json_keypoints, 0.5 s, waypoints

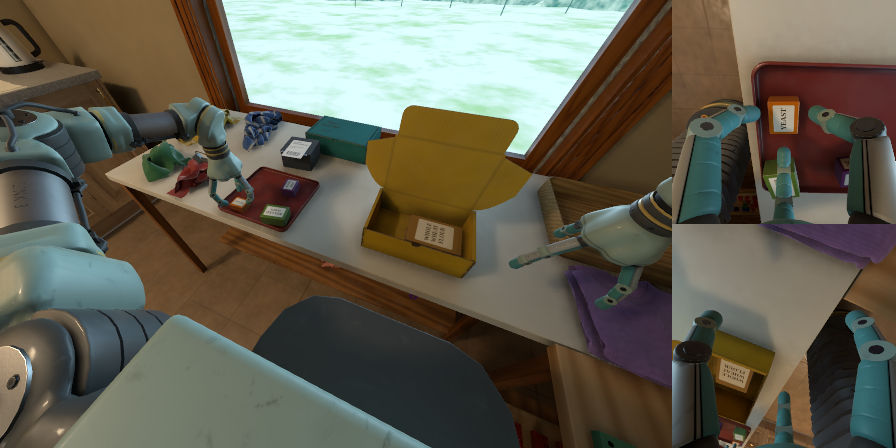R 470 -274 149, 12 7 -99, -98 14 -11, 142, tips 0 -82 147, 71 41 147, -70 41 147. L 461 522 50, 0 0 -100, 86 52 0, 63, tips 0 40 146, 34 -20 147, -34 -20 147. Base. Head 23 49. Camera 97 31 522, 61 26 -75, 39 -92 0
{"right": {"points": [455.6, -282.6, 267.9, 549.3, -285.7, 157.6, 389.8, -262.2, 140.5], "thumb": [0.0, -82.0, 146.9], "index": [70.8, 40.9, 146.5], "middle": [-70.3, 40.8, 147.0]}, "left": {"points": [461.7, 521.5, 170.2, 496.8, 543.0, 50.1, 425.9, 500.1, 50.3], "thumb": [0.0, 39.9, 146.4], "index": [34.0, -19.5, 146.7], "middle": [-33.7, -19.7, 146.9]}, "base": [0.0, 0.0, 0.000], "head": [0.401, 0.848]}

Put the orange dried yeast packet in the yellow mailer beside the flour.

{"right": {"points": [455.5, -282.4, 268.0, 549.3, -285.4, 157.7, 389.8, -261.9, 140.6], "thumb": [0.0, -81.9, 147.0], "index": [71.2, 41.0, 146.3], "middle": [-70.6, 41.1, 146.9]}, "left": {"points": [462.2, 521.2, 150.8, 497.5, 542.4, 30.7, 426.4, 500.0, 30.9], "thumb": [0.0, 39.6, 146.3], "index": [34.4, -19.6, 146.7], "middle": [-34.0, -20.0, 147.0]}, "base": [-0.2, -0.2, 0.000], "head": [0.385, 0.847]}
